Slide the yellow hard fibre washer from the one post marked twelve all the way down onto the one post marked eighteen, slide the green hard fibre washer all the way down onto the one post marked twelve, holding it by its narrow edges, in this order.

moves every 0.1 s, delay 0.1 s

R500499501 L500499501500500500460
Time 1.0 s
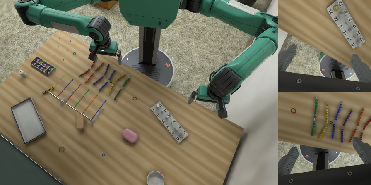C566 R459684372500600499402500517110e377644412 L568685315501600500401501516110e634640380

L498505497500500500460
L494514491500499500460
L490525484500498500460
L487534479500498500464
L485539476500498500500
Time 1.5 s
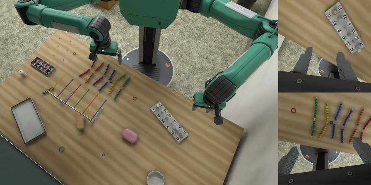C566 R459684372500600499402500517110e377644412 L564695308501600501401501514034e629644375

L484542475499498500500
L485544475499498501500
L487545477499497501500e476520484
L489544481e477519486
L491542487499498500500e481520489
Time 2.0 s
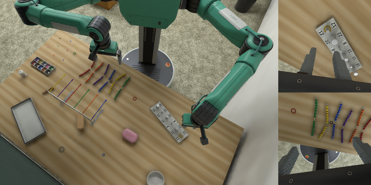C566 R459684372500600499402500517110e377644412 L557719295500600501401500510034e617654367

L495535493499498500500e487517493
L498526497
L500514500
L500505501
hold
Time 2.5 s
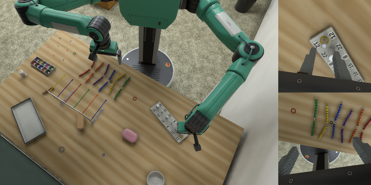C566 R459684372500600499402500517110e377644412 L556731293500600500400500509034e614660365

hold
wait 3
L500497502
hold
L500498502
hold
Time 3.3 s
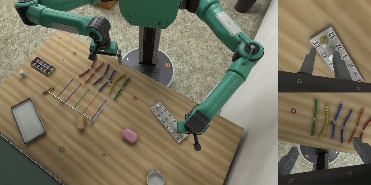C566 R459684372500600499402500517110e377644412 L556731293500600500400500509034e615659365

hold
L500506500
L501514500
L501520500
L501523500500499500500
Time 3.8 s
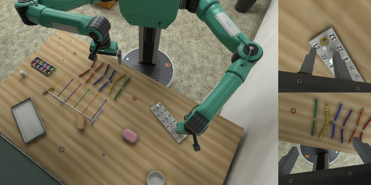C566 R459684372500600499402500517110e377644412 L556735293500600500400500509034e614661365

L500524500
L500524501
L500519501499500499500
L501516501
L501510501
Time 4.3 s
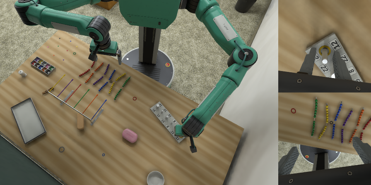C566 R459684372500600499402500517110e377644412 L556747293501600500400501508034e613667364

L500507501
L500503501
hold
hold
L500501501500500500480
hold
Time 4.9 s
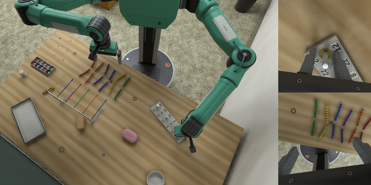C566 R459684372500600499402500517110e377644412 L556749293501600499400501508034e612669364

hold
hold
L500496502
L500488502
L500477501
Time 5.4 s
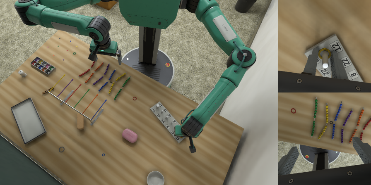C566 R459684372500600500402500517110e377644412 L556749293501600500400501508025e612669364

L500468501
L496465507
L487467518
L478474528e502484501
L472485537
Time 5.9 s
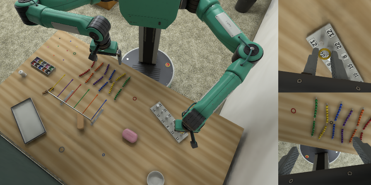C566 R459684372500600499402500517110e377644412 L553733298501600499400501508025e615662365

L469495542
L468499543
L468499542
L468500542501500500500
L470502540
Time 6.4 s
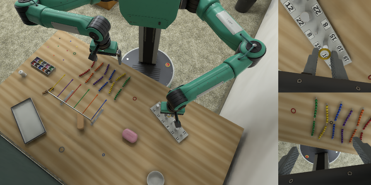C566 R459684372500600500402500517110e377644412 L534731321501600499400501508025e615658365

L473504536
L479508528
L486513518
L493515510e493505497
L498512504
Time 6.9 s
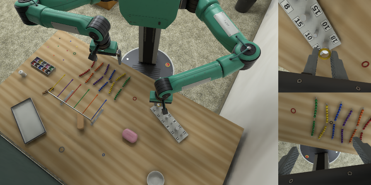C566 R459684372500600499402500517110e377644412 L525736333501600500400501508025e610660363

L500506501
L501502501
L500500501
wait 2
L501500500
L501502500
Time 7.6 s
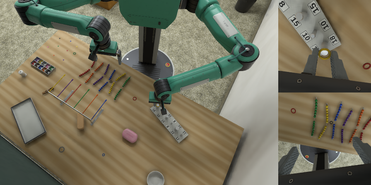C566 R459684372500600499402500517110e377644412 L524738334501600500400501508025e610660363

L500502500
L500502501
L500501501
L501501501
hold
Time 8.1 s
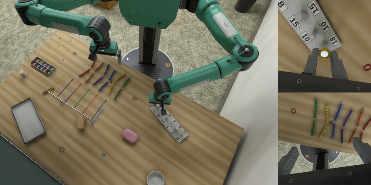C566 R459684372500600499402500517110e377644412 L524740333501600500400501508025e610661363

hold
hold
L500501501
L500504501
L500508501
L500510500
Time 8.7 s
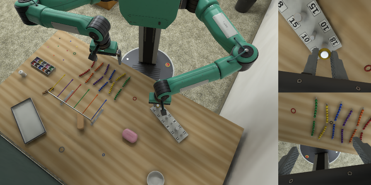C566 R459684372500600499402500517110e377644412 L524741333501600500400501508025e610662363

L500511500
L501511501
L501510501
L500509501
L500507501
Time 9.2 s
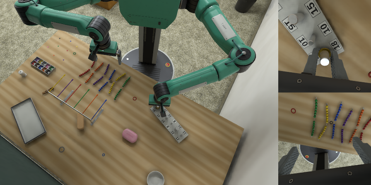C566 R459684372500600499402500517110e377644412 L525747333501600500400501508025e609665363

L500505501
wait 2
L500500501
hold
L500500501500500500510
L500500501500500500509
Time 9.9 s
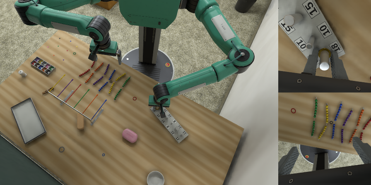C566 R459684372500600499402500517110e377644412 L525749333501600500400501508025e608666362

hold
L501500501
L501498501
L501486501
L500470501
R500499502 L500455502
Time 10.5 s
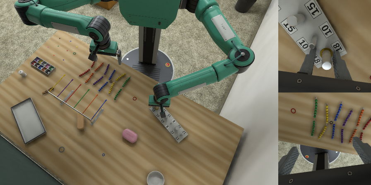C566 R459684372500600500402500517110e377644412 L525746333501600500400501508034e609663363

L500447503
L499445508e504472503
L497447516e502473503
L495456529e503476504
L494468540
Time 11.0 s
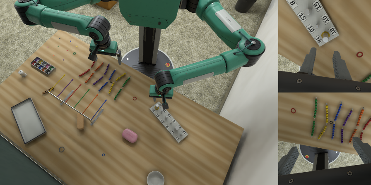C566 R459684372500600499402500517110e377644412 L524721336501600499400501508034e612652364

L494483541
L494494534
L496500521
L499500508
hold
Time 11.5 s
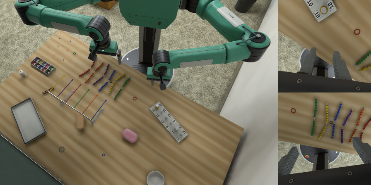C566 R459684372500600499402500517110e377645412 L521713354501600499400501508034e612647365

hold
hold
hold
B500499496
B500494486
B501488471
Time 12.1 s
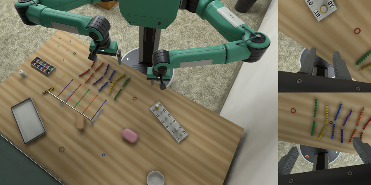C566 R458684372500600499402500518110e376645413 L520713354501600500400501508034e612647365

B501482456
B501477443
B501472435
B501471430
B501471428
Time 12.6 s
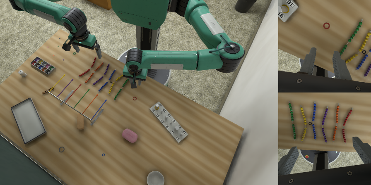C566 R430684385500600500406500534110e356645439 L488713356500600500403501525034e580647352

B501471429
B501474437
B501478447
B501483458
B500489474
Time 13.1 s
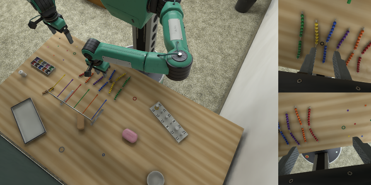C566 R392684413500600499418501557110e334645486 L441713371501600499413501549034e527647343

B500496489
hold
hold
hold
hold
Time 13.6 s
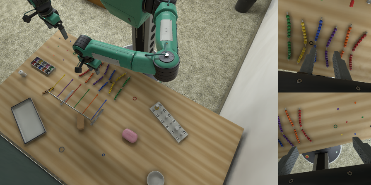C566 R389684417500600499420500559110e333645489 L437713373500600499414501551034e524647342

hold
hold
hold
R490499508 L494502509500501500493
R477499518 L486505519500502500500
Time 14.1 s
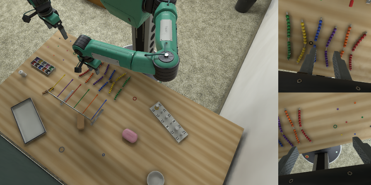C566 R389684417500600499420500559110e333645489 L436713373500600499414501551034e523647342

R465499527 L477507530500503500500
R459500532 L471509536500504500500
R456500533e494508551 L469510539500504500500
R456499533 L469511540500504500500
R456498533 L469511540500504501500e450504516
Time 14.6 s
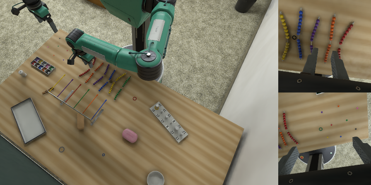C566 R371684430500600499420501559110e329649511 L424717388501600500417501556027e505649345

R457499533 L468511540500504501500
R456499533 L468511540500504501500
R456499533 L468511541500505500500
R457498532 L469511540500504500500
R457499532e508506533 L469512540500504501500
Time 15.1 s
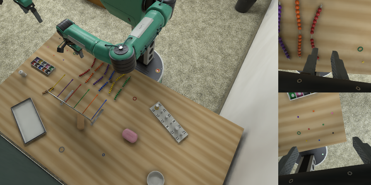C566 R344684450500600499420501559110e332655540 L404724412501600499422501563027e475653358

R458499531e509503531 L470515539501504501500
R460499530 L471519537501504501500
R468498524 L476524530500504501500
R478498517 L483526522500504501500
R490499509 L492524512
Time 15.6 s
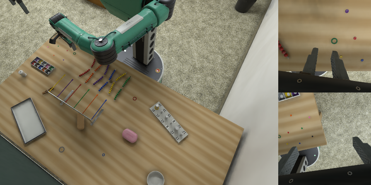C566 R325684464500600499420501559110e336657552 L390733429501600500427501568027e459659370

L498519504500502501500
L501510501
R502498499
L501499500
hold
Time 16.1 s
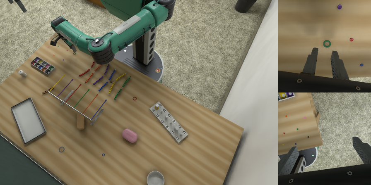C566 R322684466500600499420500559110e336657553 L388742433500600500429500570027e456665373

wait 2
R503498500
L502499499
hold
R502498500
hold
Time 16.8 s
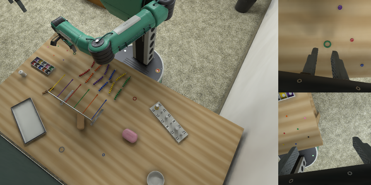C566 R322684466500600499420500559110e336657553 L388742432500600500429500570027e456665373

hold
L499505501
L497510501
L496515501
L497516500
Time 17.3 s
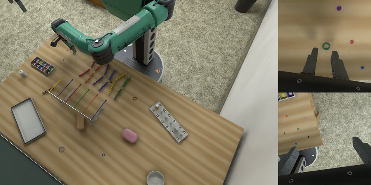C566 R322684466500600499420500559110e336657553 L386746432500600500429500570027e455667374

L499515500
L501512500
L501509501
L501506500
hold
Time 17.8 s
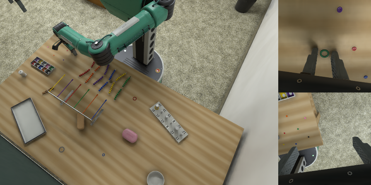C566 R322684466500600499420500559110e336657553 L386752432500600500429500570027e455670375

hold
hold
L502500500501500500482
hold
hold
hold
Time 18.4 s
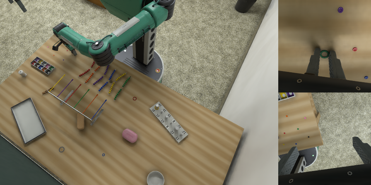C566 R322684466500600499420500559110e336657553 L386752432500600500429500570018e455671375

L501496501
L501487501
L501476500500499500500
L502467499
L508461494500498500500
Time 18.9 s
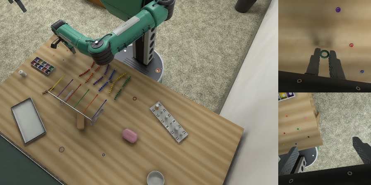C566 R322684466500600499420500559110e336657553 L386744432500600500428500570018e456666374

L517458488500496500500
L528465478500495500500
L538478471500495500500
L544490466500495500500
L545497465500495499500e542492471
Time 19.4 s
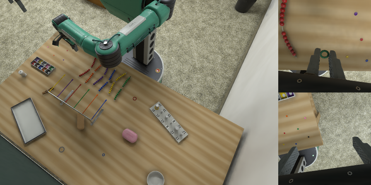C566 R322684466500600499420500559110e336657553 L399729422499600500423499564018e466657364

L545500464500495499500
L545500464500495499500
L545500465500495499500
L545500465499495500500
L545500465499495500500
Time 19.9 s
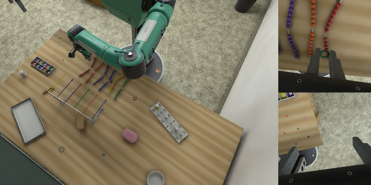C566 R322684466500600499420500559110e336657553 L422729403500600500418500557018e492654349

L545500465500495499500e555497486
L545500464500495499500e558497489
L544499464500495500500e559497493
L544499465500495500500
L545499465500495499500
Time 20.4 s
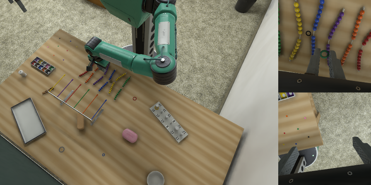C566 R322684466500600499420500559110e336657553 L447729382499600500412499548018e530653342

L545500465500495499500
L545500464499495500500
L545500465499495500500e555501512
L544500465500495499500e552501514
L543499465500495500500e550503517
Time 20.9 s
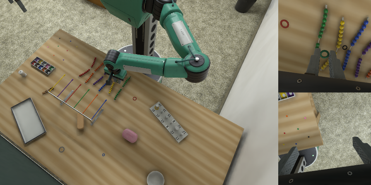C566 R322684466500600499420500559110e336658553 L469729365500600500409500541018e555654345

R501499501 L544499464500495500500
L545500465499496500500
L545499465499495499500
L544499465500495499500
L543499465500495500500
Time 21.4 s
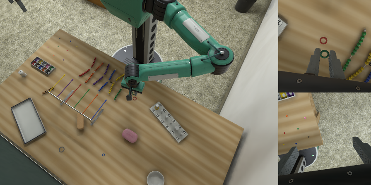C566 R322684466500600499420500559110e336657553 L494729344500600500405500532018e585658358

L544500465499495500500
L544500465499495500500
L545500465500495499500
L544499465500495499500
L544499464499495500500
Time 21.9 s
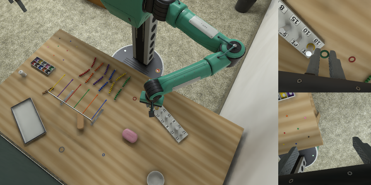C566 R322684466500600499420500559110e336657553 L516729327500600501403500524018e597661367

L544499465499495500500
L544499465499495500500
L543499465499495499500
L544500465499495499500
L543501466499495500500
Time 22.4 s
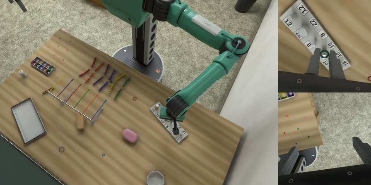C566 R322684466500600499420500559110e336657553 L539729307501600500401501515018e603663374

L539503469500496500500
L533506473500496500500
L523510481499497499500e495497494
L512514490
L504514497
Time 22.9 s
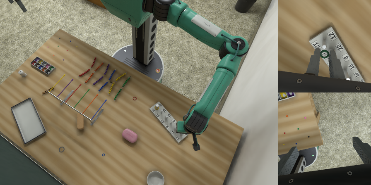C566 R322684466500600499420500559110e336656554 L556734293501600500400501508018e602662373

L501509500
L500503501
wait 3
L500499501
hold
L499499502
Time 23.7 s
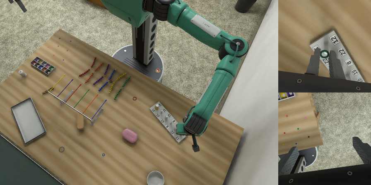C566 R322684466500600499420500559110e336656554 L557737293501600500400501508018e602662372

hold
hold
hold
L499502501
L498505501
L499504501
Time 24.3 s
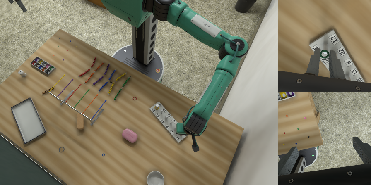C566 R322684466500600499420500559110e336656554 L556737293501600500400501508018e602662372

L500502501
hold
L500501501
hold
L500501501
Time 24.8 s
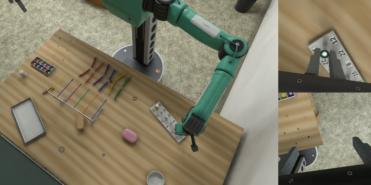C566 R322684466500600499420500559110e336656554 L556739293501600500400501508018e602663372

hold
hold
hold
L500501501
L500504501
L500507501
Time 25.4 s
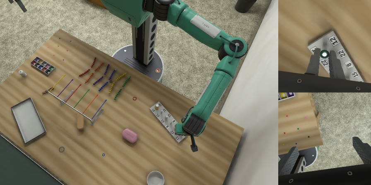C566 R322684466500600499420500559110e336656554 L556740293501600500400501508018e601663372

L501509501
L501511501
L500512501
L500511501
L500509501
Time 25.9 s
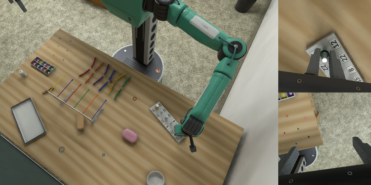C566 R322684466500600499420500559110e336656554 L556746293501600500400501508018e601663371

L500506500
L500504501
hold
L501500501
hold
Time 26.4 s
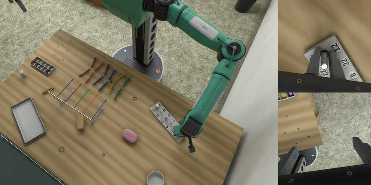C566 R322684466500600499420500559110e336656554 L556749293501600500400501508018e600664370

hold
L500500501500499500510
L500500501500499500509
hold
hold
L500492500
